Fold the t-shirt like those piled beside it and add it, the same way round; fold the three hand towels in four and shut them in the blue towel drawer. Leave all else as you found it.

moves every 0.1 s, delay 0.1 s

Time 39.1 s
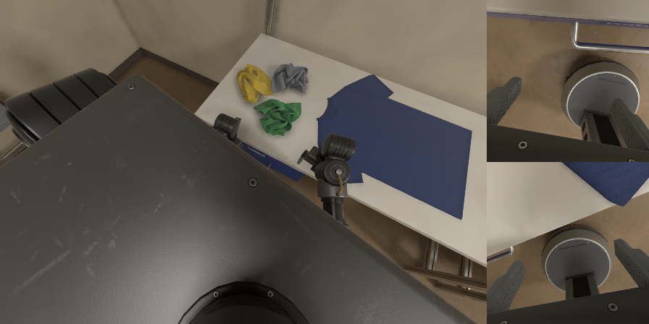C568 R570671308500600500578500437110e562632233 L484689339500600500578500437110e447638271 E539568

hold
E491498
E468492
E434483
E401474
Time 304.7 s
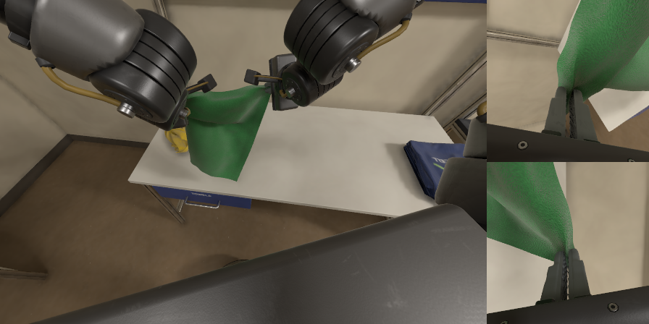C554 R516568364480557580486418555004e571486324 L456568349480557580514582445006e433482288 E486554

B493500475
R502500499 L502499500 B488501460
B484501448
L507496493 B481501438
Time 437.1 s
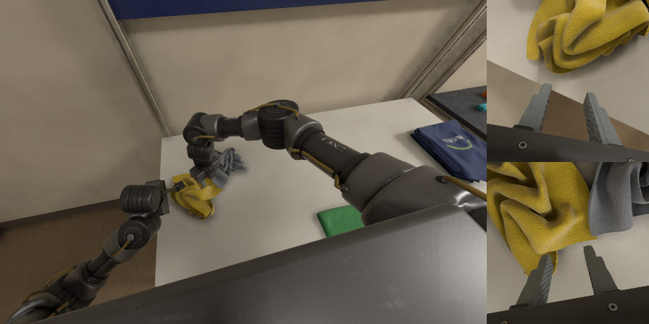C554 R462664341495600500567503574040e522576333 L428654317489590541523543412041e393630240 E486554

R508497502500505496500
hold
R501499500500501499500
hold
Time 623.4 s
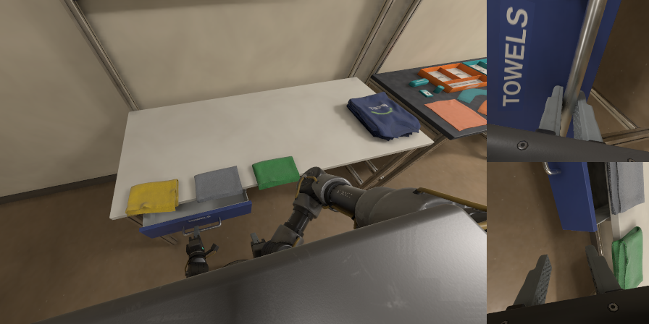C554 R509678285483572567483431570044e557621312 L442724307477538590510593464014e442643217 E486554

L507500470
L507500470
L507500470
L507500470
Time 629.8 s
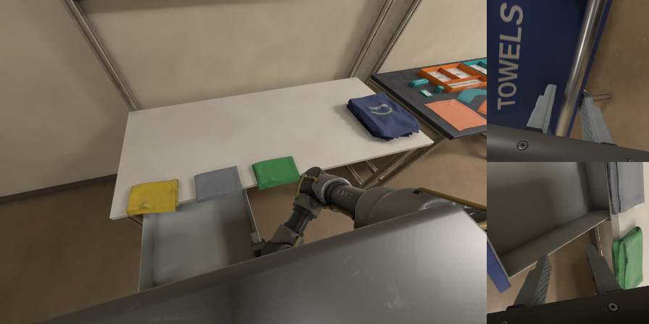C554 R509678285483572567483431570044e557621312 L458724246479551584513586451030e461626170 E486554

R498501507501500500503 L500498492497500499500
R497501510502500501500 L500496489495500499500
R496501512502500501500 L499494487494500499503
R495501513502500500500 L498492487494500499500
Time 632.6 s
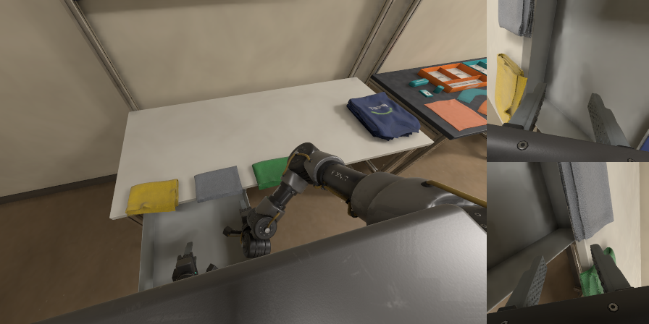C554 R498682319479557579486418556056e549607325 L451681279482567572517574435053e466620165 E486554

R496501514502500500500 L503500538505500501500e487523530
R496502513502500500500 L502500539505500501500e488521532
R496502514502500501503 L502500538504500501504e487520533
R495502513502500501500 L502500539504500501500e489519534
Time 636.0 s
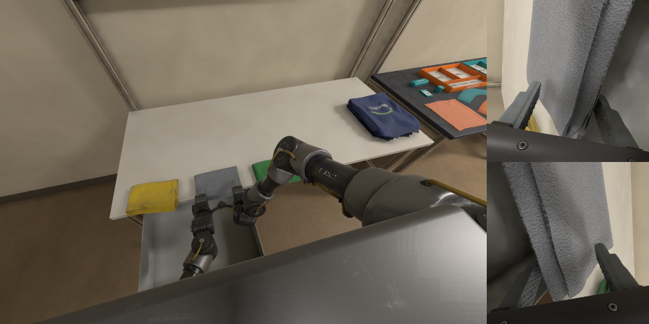C554 R489693350478550584488413548066e537601326 L450693340478550584513586451066e450642223 E486554

hold
R499502499500500500496e507506498 L500501500500500500496
R500503498e514511496 L500503499
R502504498500500500495e514513495 L501503498500500500495
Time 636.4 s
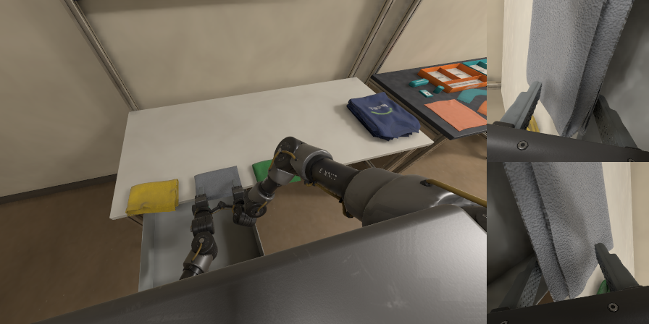C554 R489694350478550584487413548063e538601326 L450694340478550584513586451062e450642223 E486554

R502503498500499500495e509510495 L501503498500500500495
R501503498e504507496 L501503499500500500495
R500504498500500500495e502506496 L500504499500500500495
R500504499e501505496 L500504499500500500495
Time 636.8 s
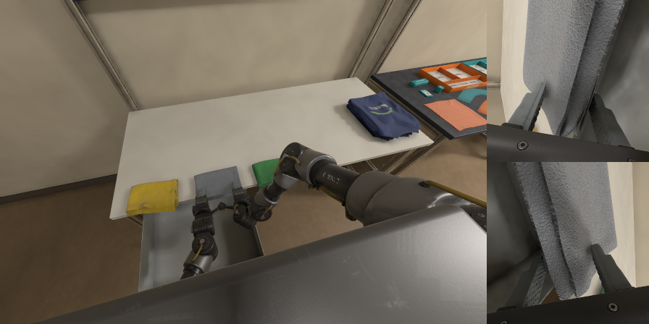C554 R489695349478550584487414549052e542605325 L451695339478550584513586451052e450642223 E486554

R500503499500500500495e501505496 L500504498500500500495
R501502498e501504497 L500502498500500500494
R501502498500500500495e501503498 L500501498
R501501498e501502499 L500501498500500500495
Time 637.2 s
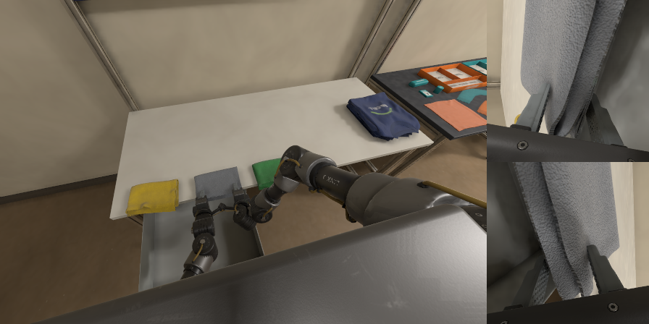C554 R489696349478550584487413548043e542607323 L451696339478550584513587452044e450642223 E486554

R501500498500500500495e502502500 L500500498
R501499498e503501500 L500500498499500500495
R501499498499500500495e503501500 L500499498
R501499498e503500500 L500499497499500500495
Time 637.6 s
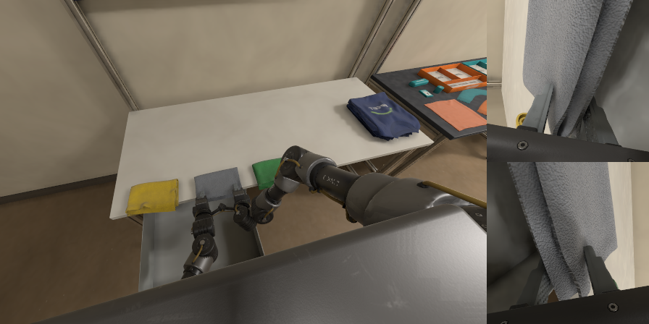C554 R489695349478549584488413548036e542607323 L451695339478549584513587452036e450642222 E486554

R501499498499500500495e503501500 L500499497
R500498498e503501500 L500499497499500500495
R501499498499500500495e504502500 L500499498
R501499498e503502500 L501499498499500500495
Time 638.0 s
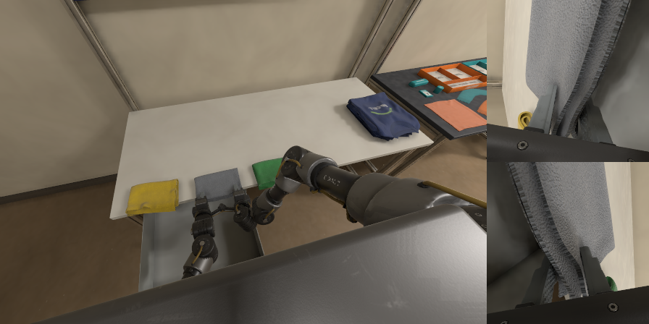C554 R489694348478549584488413548028e543608323 L451694338478550584513587452028e450642222 E486554

R501499498500500499495e503502499 L501499498
R500498498e503502499 L501499497499500500495
R500498498500500500495e503502499 L500499498
R500498498e503501500 L500499498500500500495
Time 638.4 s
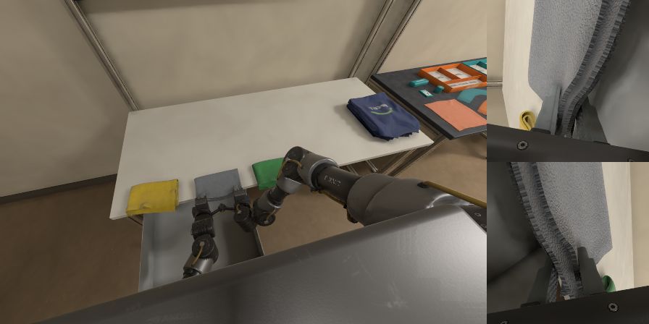C554 R490693347479550584487413548021e544608323 L451693337478550584513587452020e450642221 E486554

R501498498499499500495e503501499 L500498498
L500499498499500500495
R500500499500500500495 L500500499
hold
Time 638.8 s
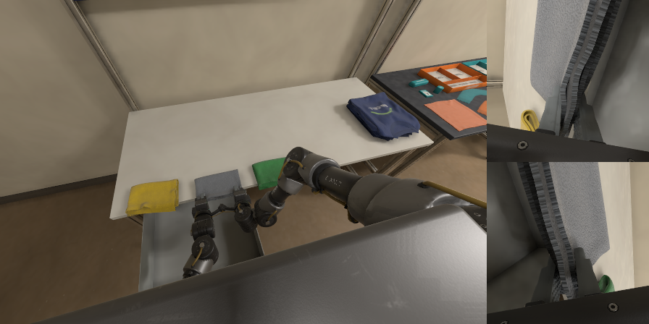C554 R490693347478550584487413548016e545608323 L451692337478550584513587452014e450642220 E486554

L500501500500500500496
R500500500 L500501500500500500496
R500500500499500500495 L500501500500500500505
L500500500
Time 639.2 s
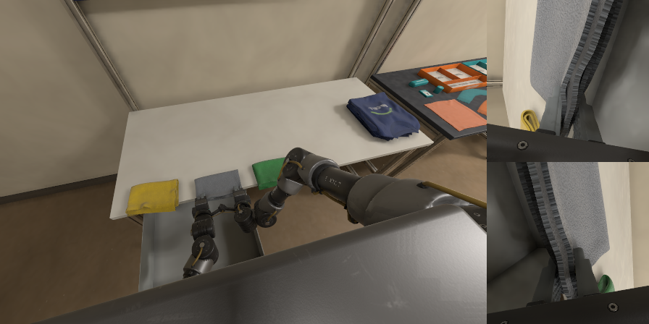C554 R490692347478549584488413548016e545609323 L451692337478550584513587452014e450642220 E486554

R500500500500500500505
L500500500500500500505
hold
R500500500
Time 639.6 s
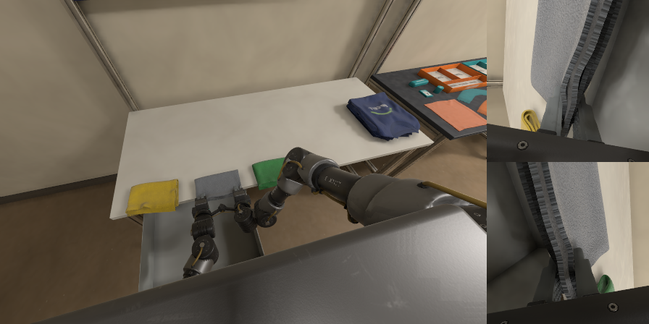C554 R490692347478549584488413548015e545609323 L451692337478550584513587452012e450642220 E486554

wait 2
R500498500499500499500 L500499500499500500500
R500496500498500499500 L500496500498500500500
R500492500496500499500 L500491500497500499500
R501488500495500499500 L500487500496500499500
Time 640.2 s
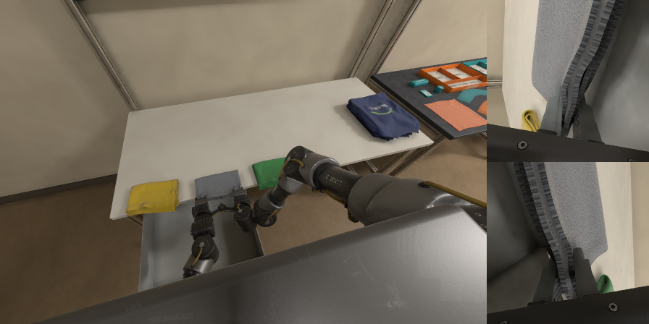C554 R490691346479551583487414549015e546608323 L451691337478551583513586450012e450642220 E486554

R501482500494500499500 L500483500494500498505
R500480499493500498500 L501480499493500498500
R500478499493500498505 L500478499492500498500
R500478498492500498500 L500477498492500498500e500500508
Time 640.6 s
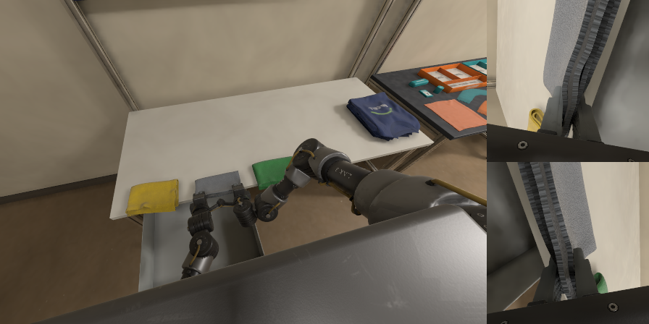C554 R490685346480559578485419557015e553605327 L451685336480558579515581444012e451642219 E486554

R501476496492499498500 L501475497491500498500e496501511
R502475494492499498505 L501475494491500498500e497501512
R502476491492500498500 L502477491491500498500e499500513
R502480489492500498505 L503480489491500498500e497499515
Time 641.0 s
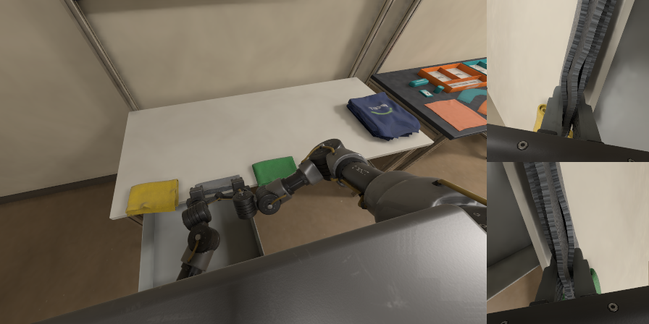C554 R490675344481568571483426565012e565605327 L452675335482567572517574435012e451642223 E486554

R502487486492500498500 L502486486491500498500e497499515
R502493485492500498500 L502494484491500498500e499499512
R500499481492500498500 L499500480491499498500e501500506
R497501478492500498500 L496502477491499498500e503499503
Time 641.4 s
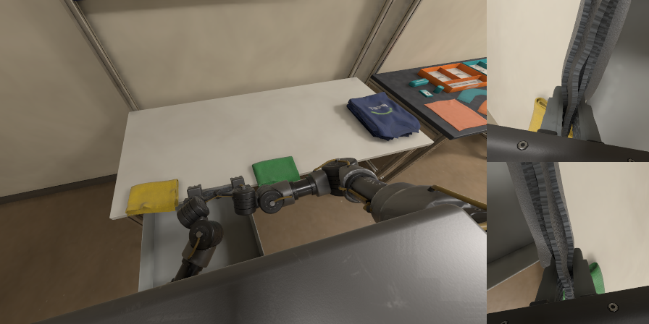C554 R491670339483576563481435573012e575614318 L453670329484576564519566427012e450642227 E486554

R492503477492500498500 L492503477491500498500e504499502
R490504480492500498500 L489504480492500498500
R488505485494500498500 L487506485494500499500
R487507490497500499500 L487508490496500499500e502500495
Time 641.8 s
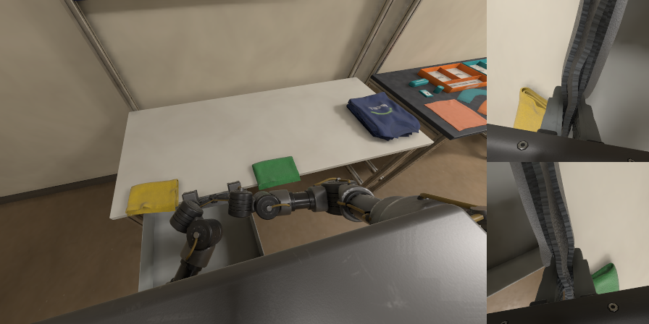C554 R488672331485583554479444580012e574625306 L450671321486582555521557421012e450642228 E486554

R486510493498500499500 L486511493497500500500e503500489
R486513493 L485514493e499501485
R485516492498500500500 L484517493498500500500e490502482
R484519493 L483519493e486503480
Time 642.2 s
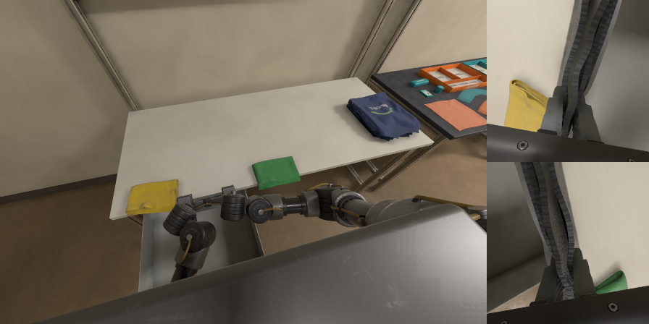C554 R483676328486584553478446581012e568628303 L444676318486584552521554419012e450642224 E486554

R483521493498500500500 L482521494499500500500
R483522494498500499500 L483523494499500499500
R485521495 L485521494499500499500
R488518496499500500500 L488518495
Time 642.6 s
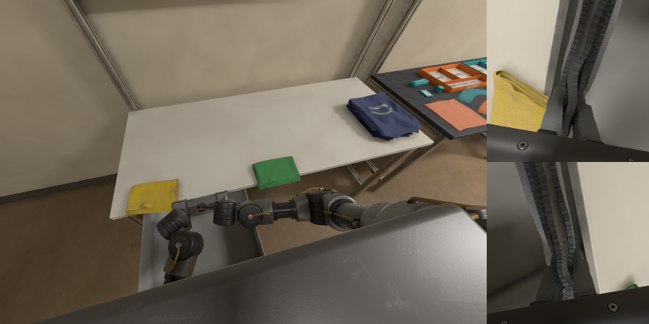C554 R476684325487585551478448582012e562630300 L438684316487585551521552417012e446643216 E486554

R492513497499500500500 L491513497499500500500
R495508497 L494509498
R498504499 L497504499
hold
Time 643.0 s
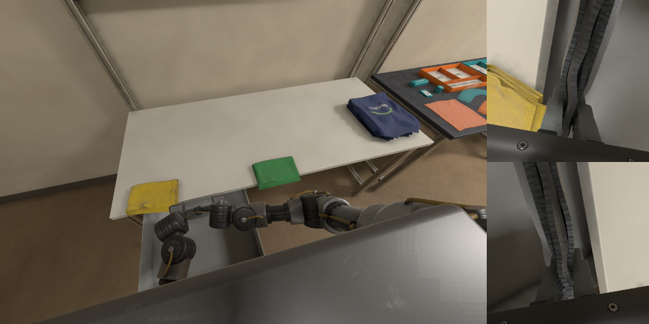C554 R473689324487585550478448583012e557631298 L435689314487586550522551417012e446643213 E486554

hold
hold
hold
hold
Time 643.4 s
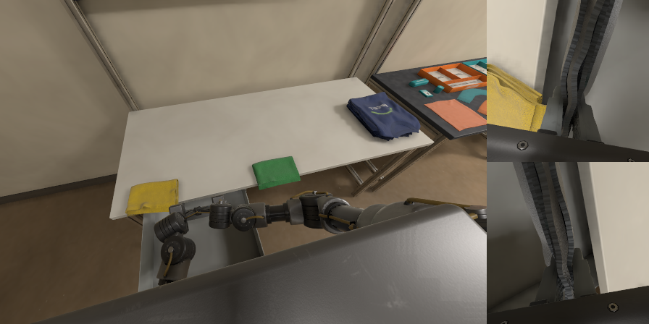C554 R473689324487586550478448583012e557631298 L435689314487586550522551417012e446643212 E486554

hold
R500501501 L499501502
R499503503 L499503503
R498507506 L498506506
R498510509 L497510509
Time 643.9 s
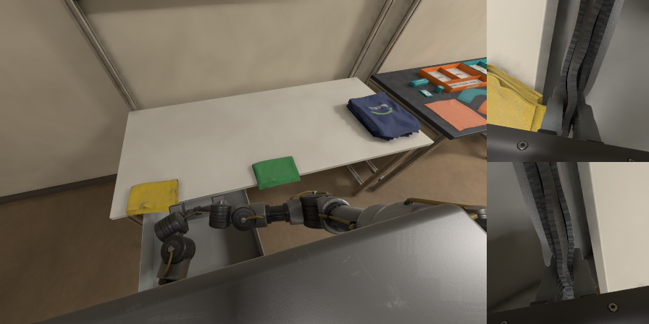C554 R473689325487586550478448583012e557631298 L434689315487586550521551417012e446643213 E486554

R497513511 L497514511
R497516511 L498517511
R498518510 L498518509
R499519508 L498518507
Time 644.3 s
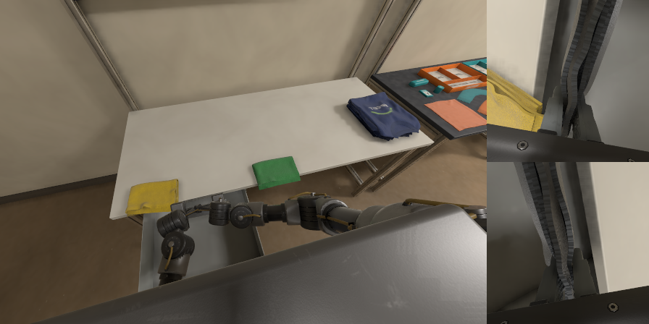C554 R472694329487586550478448583012e555632296 L433694319487586550522551417012e447643216 E486554

R499519505 L499519505
R499520502 L499520502
R500520498 L500520499
R501521495 L501521495e505499499
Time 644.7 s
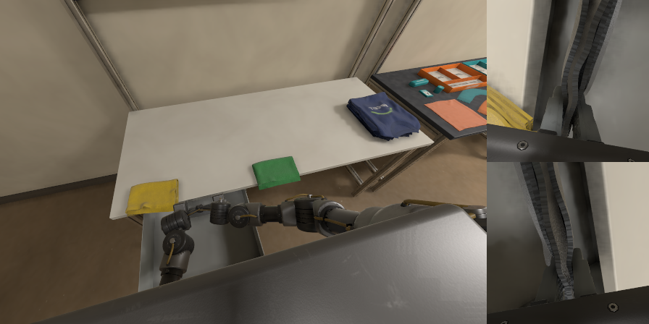C554 R471702331487586550478448583012e552632295 L433702321487586550522551417012e447643218 E486554

R502519491499500500500 L502519491
R503516489 L503517488
R504514485 L504514485499500500500
R505512483499500500500 L504512483
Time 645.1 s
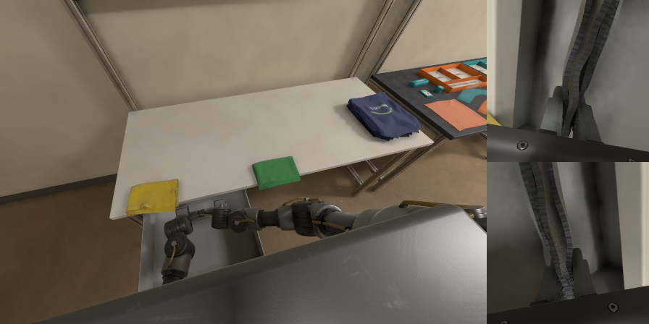C554 R472710328487586550478449583012e550633292 L434709318487586550522551417012e449642217 E486554

R505511481 L505511481498500499500
R506511481498500499500 L505511480
R505512481 L504511481
R505512482 L504513482499500500500
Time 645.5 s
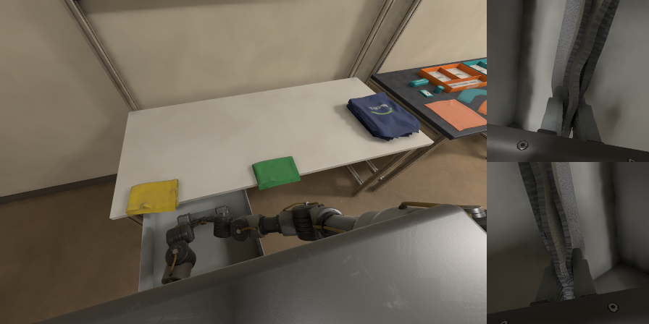C554 R474714321487586549478450584012e551635290 L435714312488587548522550416012e449642212 E486554

R504513483499500500500 L504513483498500500500
R505514483498500500500 L505514483
R505514483 L504514483
R504514484498500499500 L504514484499500500500
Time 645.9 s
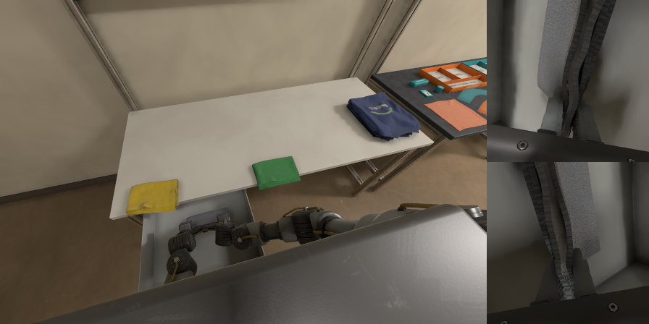C554 R476719315488587547478451584012e551636286 L437719305488587547522549415012e450642208 E486554

R504515484 L504515484498500499500
R503515486 L503515486
R503514488499500500500 L502514489
R502511491 L502511491e504499498
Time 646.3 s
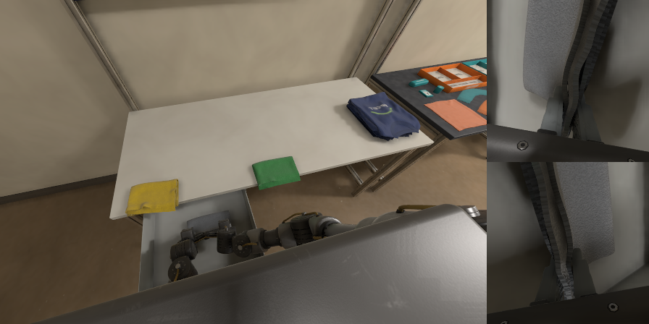C554 R477725309488588546478452585012e550637283 L439725299488588546522547415012e450641205 E486554

R503508494 L502508494
R502505496 L502505496
hold
L500501499499500500500
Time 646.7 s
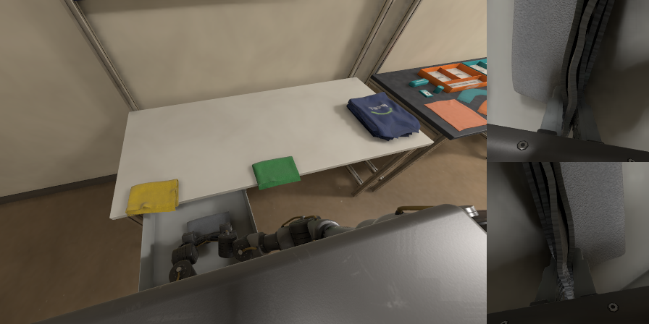C554 R478728306488588546478453585012e549638280 L439728296489588546522547415012e451641205 E486554

hold
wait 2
R500499499500500500523 L500499499500500500523
R500497498500500500540 L500497498500500500540
R501495497500500500540 L500495497500500500540
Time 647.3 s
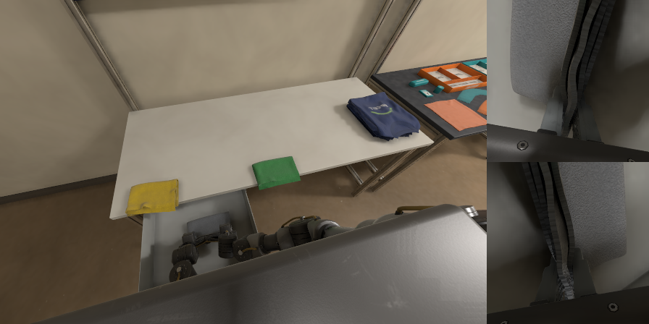C554 R478729306488588546478453585012e549638280 L439728296489588545522547415012e451641204 E486554

R501494497500500500540 L501494496500500500540
R501493496500500500540 L502493496500500500540
R501493496500500500540 L501492496500500500540
R501493497499500500539 L501493497500500500540
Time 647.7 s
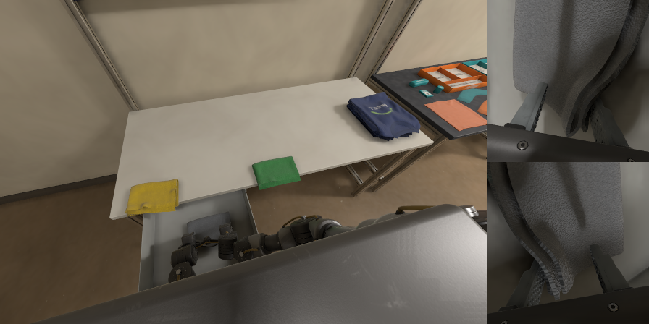C554 R478726305488588546478453585062e551638281 L440726295488588546522547415056e452640202 E486554

R501494498 L500494497500500500530
R500495497 L501495498
R500496497 L500496498
R501497497 L501497498
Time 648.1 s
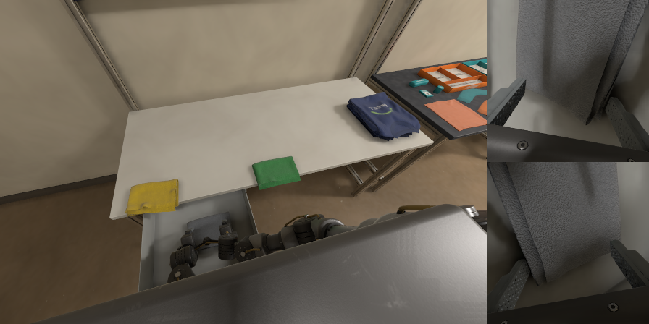C554 R479724303488588545478453586101e552638282 L440724293489588546522547415100e452640200 E486554

R501498498 L501498497
R501499499
hold
hold
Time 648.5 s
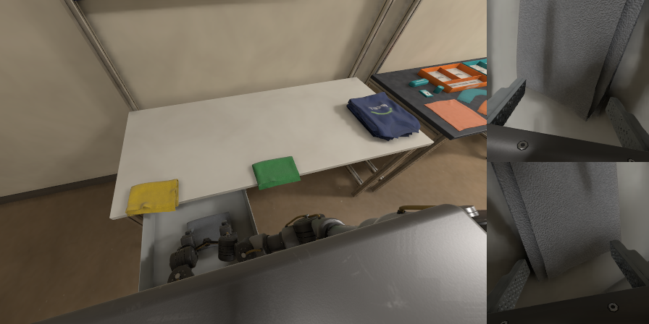C554 R479723303488588545478453586101e553638282 L440723293489588546522547415100e452640199 E486554

hold
R500497500 L500497500
R500493500501500500500 L500493500
R500486500 L500486500
R500480500 L500479501501500500500
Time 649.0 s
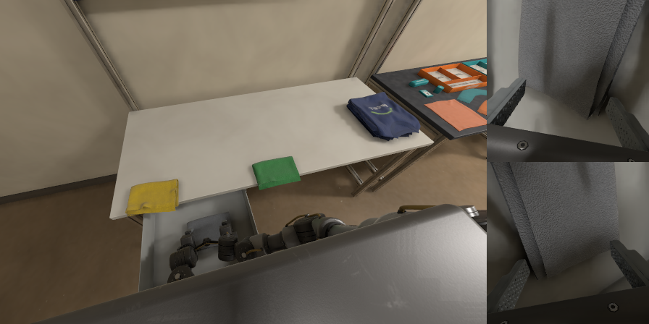C554 R479722303488588545478453586101e553638282 L440722293488588546522547415100e452640198 E486554

R499473502501500500500 L499470502
R499467503502500501495 L499465503502500501494
R499462504503500501500 L499459505503500501500e506496490
R498458506505500501490 L499455506505500501489e508496491
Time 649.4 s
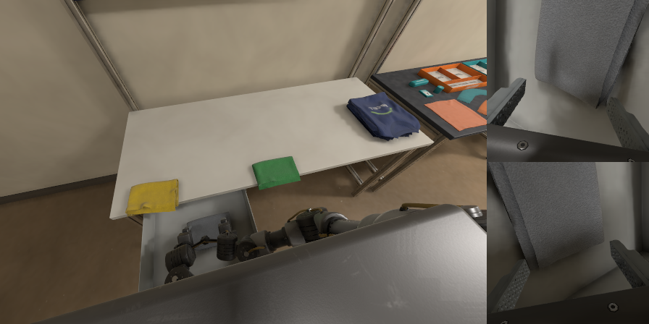C554 R479712303488588547478452585101e556636287 L440711293488588547522548415100e453639195 E486554

R498455507505500501500 L498452508506500502500
R498454509505500501495 L497451509506500502495
R498455510505500501500 L497454511506500502500
R497459510506500501496 L497459512505500501496
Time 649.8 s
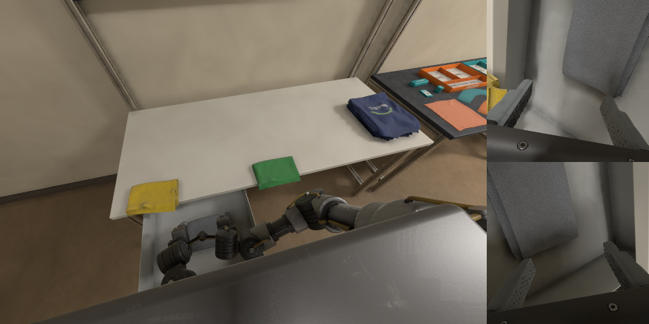C554 R478695305486584552479446582086e555629300 L439693296487584553521555419084e455637192 E486554

R497465511506500501500 L497468513505500501500
R497472513505501501497 L496477514506501501497
R496481514505504501500 L496486517506505501500
R496488515506507500497 L496491521506509501500
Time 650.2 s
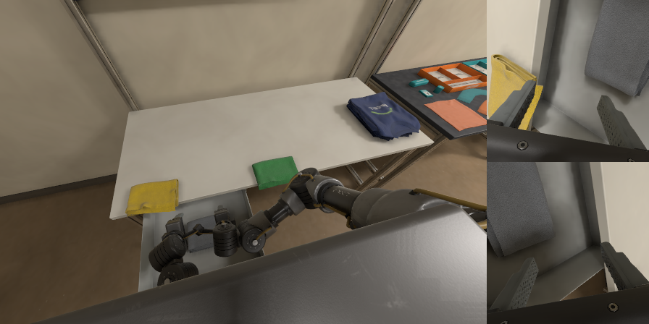C554 R477681309484580558480440577079e550620312 L438680300486580559520561423077e456638194 E486554

R495493516506510500500 L494494525506511501500
R494494519506511500500 L493495529505511500495e463507512
R494495521505512500500 L492496533505511500500
R493494524506512500495 L493496537505511500500
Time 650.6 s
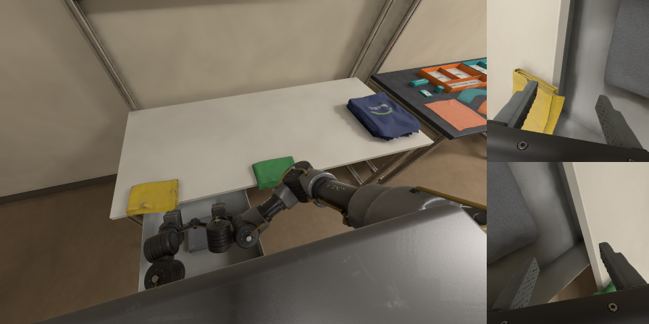C554 R476677316491575565489434574076e544617315 L436677310493575566509566426072e444640197 E486554

R493496526506512500500 L492497540505511500500
R490496527506512500500 L490496544506512499496
R490497528505511500500 L488497547506512499500
R489497528505511500496 L487498548505511499500e474500546
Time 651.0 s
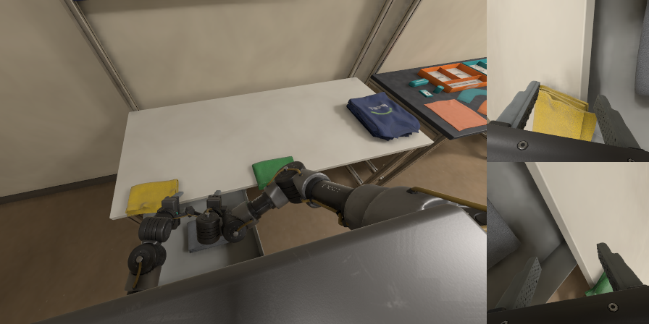C554 R472676326502570571501429570071e538616314 L433675325502570571499572430068e431643209 E486554

R491498526505509500500 L489498543504509500500e481499542
R492498521504508500500 L492499536504508500500
R495498515503505500500 L494499525503506500500
R496499509502503501500 L496499516
